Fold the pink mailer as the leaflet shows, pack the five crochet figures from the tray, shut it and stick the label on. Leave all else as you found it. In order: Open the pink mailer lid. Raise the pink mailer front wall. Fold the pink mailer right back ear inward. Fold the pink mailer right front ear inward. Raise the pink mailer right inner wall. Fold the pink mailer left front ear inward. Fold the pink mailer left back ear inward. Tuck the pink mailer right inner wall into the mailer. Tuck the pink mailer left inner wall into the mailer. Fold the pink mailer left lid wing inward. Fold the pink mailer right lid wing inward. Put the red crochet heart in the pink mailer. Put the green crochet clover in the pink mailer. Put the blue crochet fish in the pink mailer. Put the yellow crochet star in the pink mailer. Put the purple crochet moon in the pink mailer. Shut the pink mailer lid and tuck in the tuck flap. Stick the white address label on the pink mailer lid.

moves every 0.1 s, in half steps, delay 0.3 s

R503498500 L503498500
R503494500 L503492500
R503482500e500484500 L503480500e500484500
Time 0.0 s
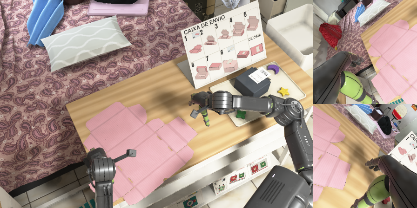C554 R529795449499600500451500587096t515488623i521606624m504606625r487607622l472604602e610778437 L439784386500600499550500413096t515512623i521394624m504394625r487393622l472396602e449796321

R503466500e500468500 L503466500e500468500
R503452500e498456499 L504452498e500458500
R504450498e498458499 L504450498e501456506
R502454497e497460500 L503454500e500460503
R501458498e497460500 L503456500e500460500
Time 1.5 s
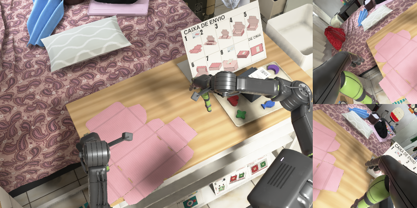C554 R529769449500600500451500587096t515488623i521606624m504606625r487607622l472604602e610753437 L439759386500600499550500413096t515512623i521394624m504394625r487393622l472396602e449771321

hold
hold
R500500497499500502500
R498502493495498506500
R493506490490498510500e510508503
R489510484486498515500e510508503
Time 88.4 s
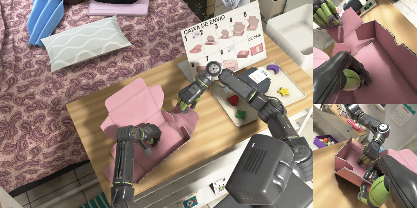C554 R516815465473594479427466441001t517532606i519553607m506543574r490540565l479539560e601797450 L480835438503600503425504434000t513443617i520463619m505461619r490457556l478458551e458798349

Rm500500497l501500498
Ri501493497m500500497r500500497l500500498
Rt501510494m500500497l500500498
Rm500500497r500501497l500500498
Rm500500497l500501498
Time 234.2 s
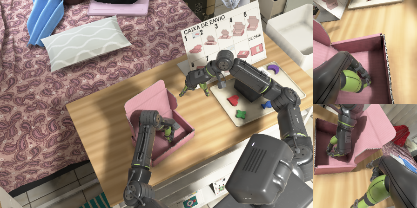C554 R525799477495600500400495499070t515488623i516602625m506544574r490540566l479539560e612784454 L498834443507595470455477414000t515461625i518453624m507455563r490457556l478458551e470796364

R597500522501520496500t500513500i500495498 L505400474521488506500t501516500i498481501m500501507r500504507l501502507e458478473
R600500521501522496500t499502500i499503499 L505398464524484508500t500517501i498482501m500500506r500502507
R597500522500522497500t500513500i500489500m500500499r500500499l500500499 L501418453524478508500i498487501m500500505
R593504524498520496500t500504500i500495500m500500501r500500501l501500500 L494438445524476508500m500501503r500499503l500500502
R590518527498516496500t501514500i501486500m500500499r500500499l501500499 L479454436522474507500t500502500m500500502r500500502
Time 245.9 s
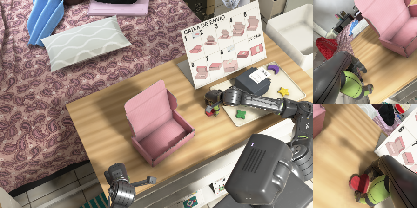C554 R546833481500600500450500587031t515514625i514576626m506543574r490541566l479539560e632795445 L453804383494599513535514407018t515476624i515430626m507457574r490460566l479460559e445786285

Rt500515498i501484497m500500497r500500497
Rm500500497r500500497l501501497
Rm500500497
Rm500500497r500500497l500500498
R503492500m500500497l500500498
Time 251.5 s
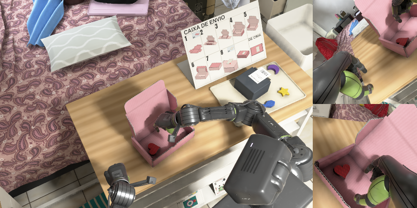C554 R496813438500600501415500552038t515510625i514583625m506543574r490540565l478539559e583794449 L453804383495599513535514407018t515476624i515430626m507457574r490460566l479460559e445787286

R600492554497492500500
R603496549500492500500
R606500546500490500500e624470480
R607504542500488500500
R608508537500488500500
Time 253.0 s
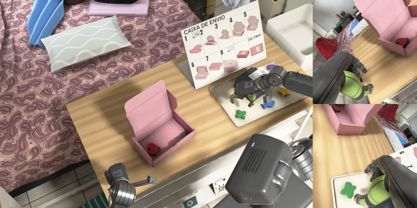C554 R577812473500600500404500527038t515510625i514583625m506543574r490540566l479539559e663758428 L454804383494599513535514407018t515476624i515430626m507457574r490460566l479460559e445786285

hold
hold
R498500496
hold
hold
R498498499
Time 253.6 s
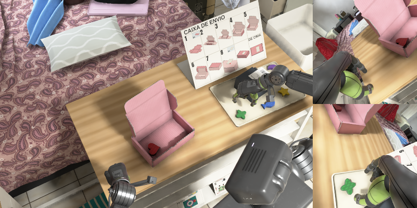C554 R578812473500600500403500526038t515510625i514583625m506543574r490540566l479539559e664758428 L454804383494599513535514407018t515476624i515430626m507457574r490460566l479460559e445787285

hold
R500502497t500504500i500495500
R501526496
R502554494t500504500
R502566494t500504500i501496500
R502566494t501512499i502488499m500500498r500500497l500500498
R501556496t501502500i501497500m500501500r500500499l499500500
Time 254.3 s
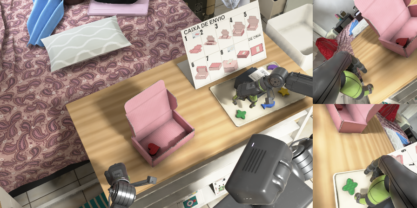C554 R578815473500600500403500526034t515512625i514580625m506543574r490540566l479539559e664758428 L454804383494599513535514407018t515476624i515430626m507457574r490460566l479460559e445787285

R500542497t500498500i499504500m500500501r500500501l500500501
R500522500
Rt499497500i499505500r500500501
Ri500502500
Rt500499500
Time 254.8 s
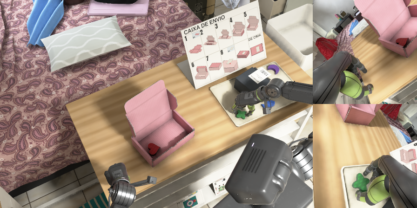C554 R578831472500600500403500526028t515517624i515576625m506543574r490540566l478539559e663761430 L454804383494599513535514407018t515476624i515430626m507457574r490460566l479460559e445787285

Rt500506500i500495500
Rt500505500
Rt500505500
Rt500504500i500495500
Rt500500499i500499500
Rt500505499i501494499m500500499r500500499l500500499
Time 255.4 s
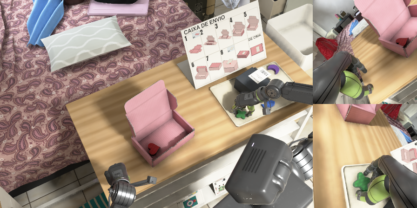C554 R578832472500600500403500526026t515519624i515576625m506543574r490540566l479539560e663762430 L454804383494599513535514407018t515476624i515430626m507457574r490460566l479460559e445787285

Rt501511498i502489498m500500497r500500497l500500497
Rt501515497i502486497l501500497
Rm500500497r500500497
Rm500500497r500500497l501501497
Ri501486498m500500497r500500497
Rm500500497r500500497
Rm500500497r500500497l500500498
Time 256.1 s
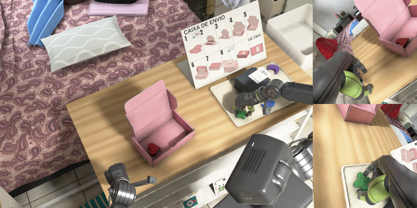C554 R578832472500600500403500526022t515521624i515573625m506543571r490540563l479539557e663762430 L454804383494599513535514407018t515476624i515430626m507457574r490460566l479460559e445787285

hold
Ri502486497m500500497r500501497l500500498
hold
R500500500
Rm500501498r499501499l500501499
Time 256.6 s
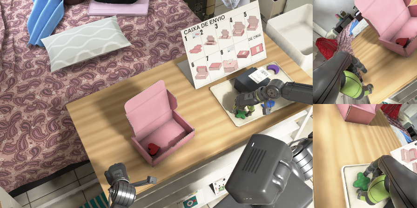C554 R578832472500600500403500526022t515521624i515573626m506543567r490540559l479540554e663762430 L454804383494599513535514407018t515476624i515430626m507457574r490460566l479460559e445787285

hold
hold
R498452499t502514498m500501499r500502499l500501499
R491410498
R463404489500502500500
R431428478498504499500
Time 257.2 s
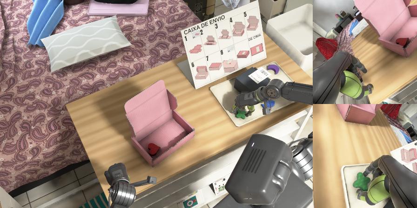C554 R578831472500600500403500526023t515521624i516573625m506544563r490541557l478541552e663762430 L454804383494599513535514407018t515476624i515430626m507457574r490460566l479460559e445787285

R411458472498506499500
R398478469500506500500e432594556
R392484467500506500500e411586560
R390484466500506500500
R391486464501508498500
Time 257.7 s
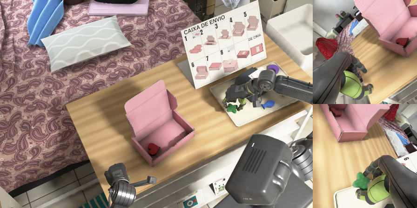C554 R563813467500600500404500529023t516521624i516573625m506545562r490543556l478542551e658769434 L454804383494599513535514407018t515476624i515430626m507457574r490460566l479460559e445787285

R394486464
R395488462502506501500
R397492461502506501500
R399496455500504500500
R402500450500502500500
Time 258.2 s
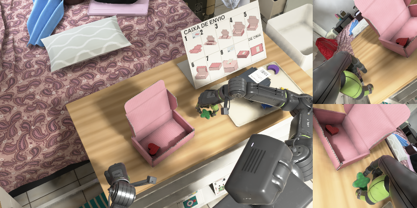C554 R535809459501600500406501535023t516521624i516573625m506545562r490543556l478542551e630788448 L453804383494599513535514407018t515476624i515430626m507457574r490460566l479460559e445787286

R405504447
R405510447502502501500
R408520452
R417536461
R442564480502500501500
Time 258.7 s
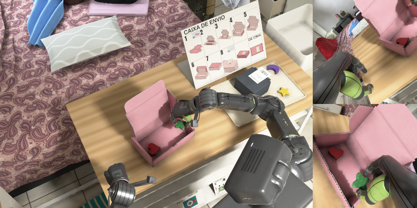C554 R510810448501600499408501538023t516521624i516573625m506545562r490543556l478542551e600793452 L453804383494599513535514407018t515476624i515430626m507457574r490460566l479460559e445787286

R470588497
R491586505
R499566504
R503534502
hold
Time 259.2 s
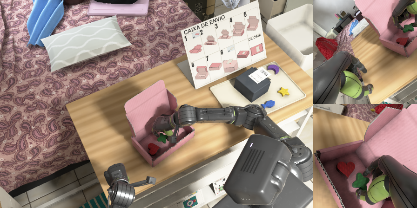C554 R490826440501600500408501539023t516521624i516573625m506545562r490543556l478542551e583800446 L453804383495599513535514407018t515476624i515430626m507457574r490460566l479460559e445787285

R504504501
hold
R503498500500500500500
hold
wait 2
Rt501513498i501489498
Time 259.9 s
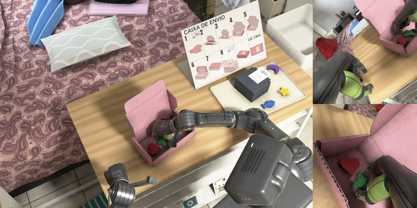C554 R490832440500600500408499539023t516521625i516572625m506545562r490543556l478542551e585804444 L453804383495599513535514407018t515476624i515430626m507457574r490460566l479460559e445787285

Rt500505499i500495499
Rt500499500i500501500
Rt500497500i500503500
Rt500495500i500504500
Rt500492500i500508500m500499504r500499504l500499503
Rt500494500i500506500m500498507
Rt500497500i500503500m500499508r500498507l501498506
R502494501m500500506r500500504l500499503
R504462501500502500500m500500505r500501503l500500503
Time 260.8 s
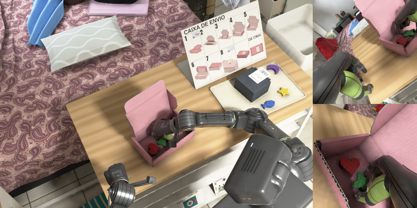C554 R490832440500600500408500539031t516515625i515578625m506545563r490543557l478542551e585804444 L453804383495599513535514407018t515476624i515430626m507457574r490460566l479460559e445787285

R513420500r500500502l500500502
R537404498500508500500
R566414503498516499500
R587438519498522499500r500499501l501500501
R598462537500526500500
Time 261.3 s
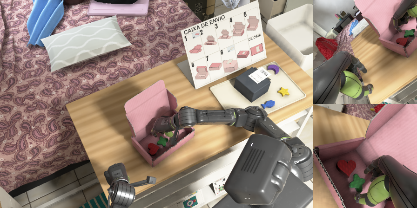C554 R491824440500600500408500540035t516512625i515581625m506543573r490542563l478540557e584801446 L453804383495599513535514407018t515476624i515430626m507457574r490460566l479460559e445787285

R603480549500528500500r500499501
R603486557498526499500r500500501l500499501
R603490554498528499500r500500501e593482504
R605492551498530499500e595478498
R607492545500534500500e594480489
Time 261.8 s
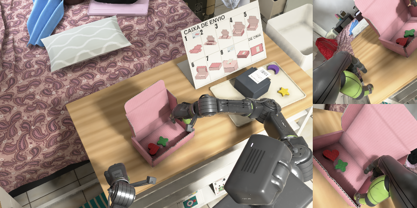C554 R513809447499600501418499557035t516512625i515581625m506543574r490540565l479540559e599796451 L453804383495599513535514407018t515476624i515430626m507457574r490460566l479460559e445787285

R607494542500536500500e596476483
R608496540500536500500
R609494539500536497500
R609494539500536497500
R609494539500536500500
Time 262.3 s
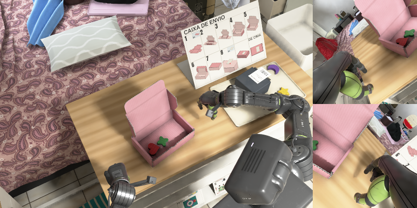C554 R538807459499600500435500576035t516512625i515581625m506543574r490540566l479539560e625790449 L453804383495599513535514407018t515476624i515430626m507457574r490460566l479460559e445787285

R609494539500536500500
R609494539500536500500
R609494539500538500500
R608494537501536498500
R608498537501534498500e543402437
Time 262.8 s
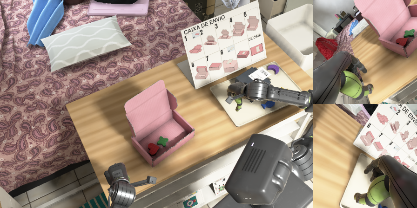C554 R570807471500600500467500595035t516512625i515581625m506543574r490540566l479539560e652777439 L454804383495599513535514407018t515476624i515430626m507457574r490460566l479460559e445787285

R606506539501532498500
R603524537500528500500
R596542533500520500500
R564532522501512498500
R525512507501504498500
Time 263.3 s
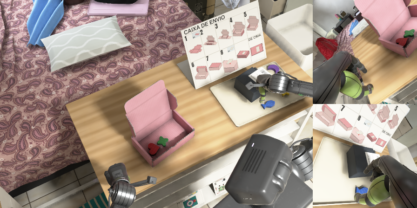C554 R598807482500600500499500600035t516512625i515581625m506543574r490540566l479539560e667750423 L454804383494599513535514407018t515476624i515430626m507457574r490460566l479460559e445787285

hold
hold
hold
hold
R497498500
